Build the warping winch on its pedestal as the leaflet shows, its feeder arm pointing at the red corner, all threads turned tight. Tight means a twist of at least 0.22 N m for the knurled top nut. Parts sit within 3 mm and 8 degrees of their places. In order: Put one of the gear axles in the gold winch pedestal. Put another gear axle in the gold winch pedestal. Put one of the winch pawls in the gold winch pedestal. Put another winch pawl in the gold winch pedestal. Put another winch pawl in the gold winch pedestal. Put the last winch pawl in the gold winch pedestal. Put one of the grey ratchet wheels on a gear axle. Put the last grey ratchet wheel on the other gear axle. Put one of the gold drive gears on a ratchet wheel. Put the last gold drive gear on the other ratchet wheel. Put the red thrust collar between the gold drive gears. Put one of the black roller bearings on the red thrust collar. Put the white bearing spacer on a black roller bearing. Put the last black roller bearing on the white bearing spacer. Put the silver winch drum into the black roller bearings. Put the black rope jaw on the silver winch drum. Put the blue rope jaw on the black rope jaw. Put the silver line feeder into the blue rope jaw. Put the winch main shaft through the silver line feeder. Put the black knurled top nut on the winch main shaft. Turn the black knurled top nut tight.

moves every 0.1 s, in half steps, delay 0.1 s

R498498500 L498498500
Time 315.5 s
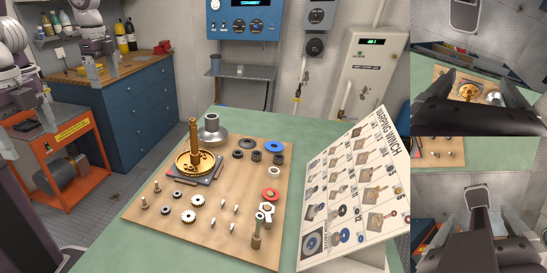C532 R403569353500600500480500402094e363455345 L418561428500600500522500598094e373449430

B500502497
B500506489
B501511478
B502517467
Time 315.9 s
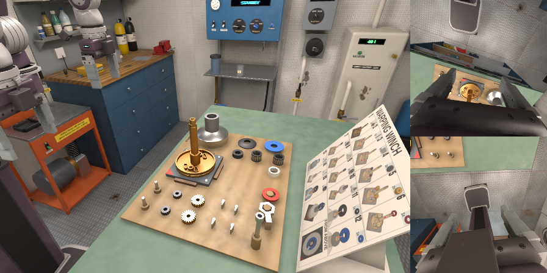C532 R403569353500600500478500402094e362455346 L419561428500600500524500597094e374449430

B503522456
B503527446
B504531438
B505535431
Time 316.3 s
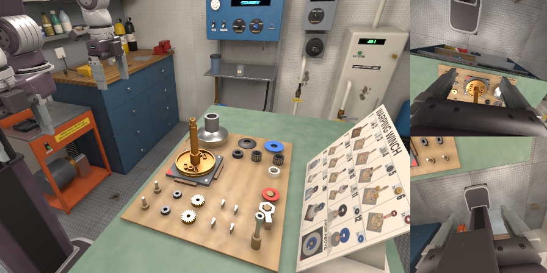C532 R401569352500600500465500406094e360455350 L427561424500600500537500593094e382449432

B505537426
B506540421
B506541418
B506541418
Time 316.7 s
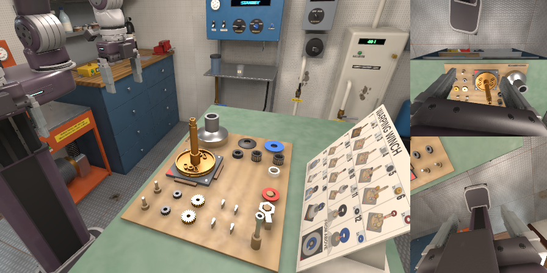C532 R397569350500600500445500416094e357455357 L438561415500600500556500583094e396449433

B506541419
B506540421
B505537426
B505535432
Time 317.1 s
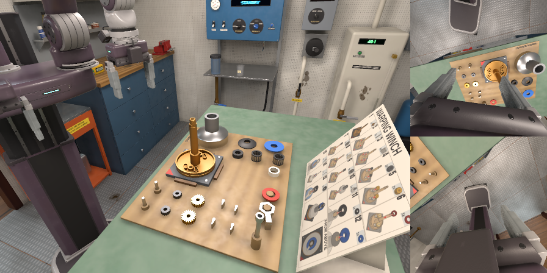C532 R393569350500600500427500431094e356455365 L448561403500600500574500567094e411449430

B504531439
B503527447
B502521457
B502516467
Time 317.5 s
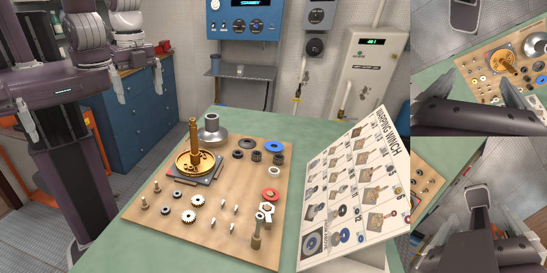C532 R391569350500600500417500445094e356455372 L454561393500600500584500554094e422449426

B501511478
L494498500 B501505490
hold
hold
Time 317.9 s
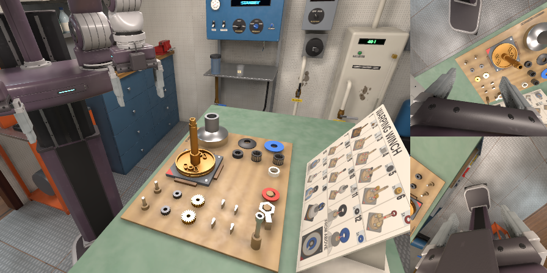C532 R390569350500600500414500449094e356455375 L455561389500600500587500549094e426449423

hold
hold
hold
L497522492500478500460
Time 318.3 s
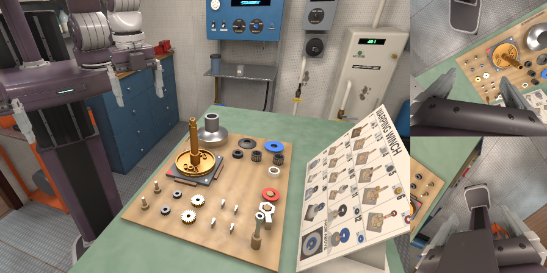C532 R389569350500600500414500449094e356455375 L455561389500600500587500549094e426449423

L492548479500456500460
L489574465500434500460
L488590457499418499469
L487598455501410496500
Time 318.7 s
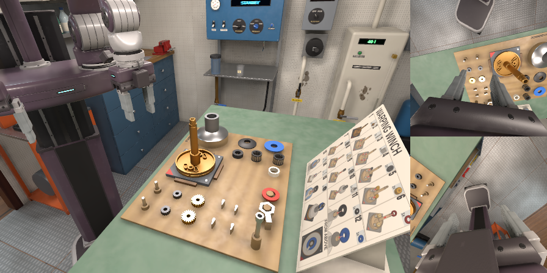C532 R389569350500600500414500449094e356455375 L453573384500600501564500577036e431454415

L487600455501408493500
L488598457502408489500
L489598459504410484500
L489594459505412477500
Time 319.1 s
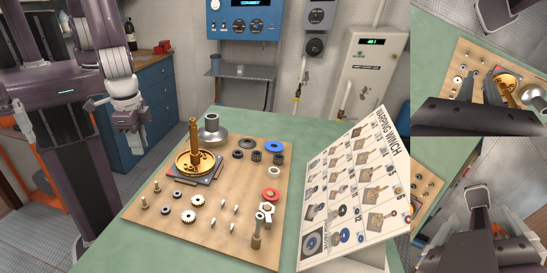C532 R389569350500600500414500449094e356455375 L451594375504600505503495600024e437469396

L490592461505416474500
L492588462502420472500
L493580466502428472500
L495566476501450479500
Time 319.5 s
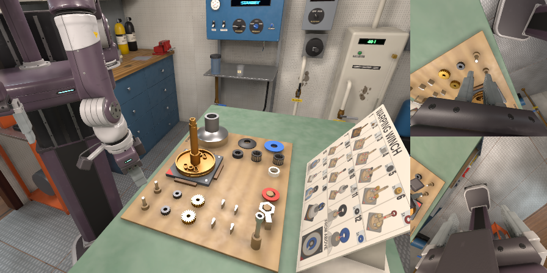C532 R389569350500600500414500449094e356455375 L449614367516598516446495584024e433489382

L498548487498474487500
L498526496
hold
L499500501
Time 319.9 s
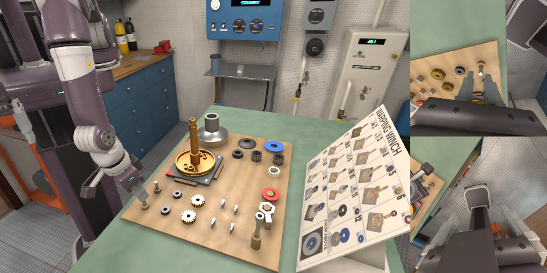C532 R389569350500600500414500449094e356455375 L449623365520596519431500573024e430502377

hold
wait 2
L499498501
L497496503
hold
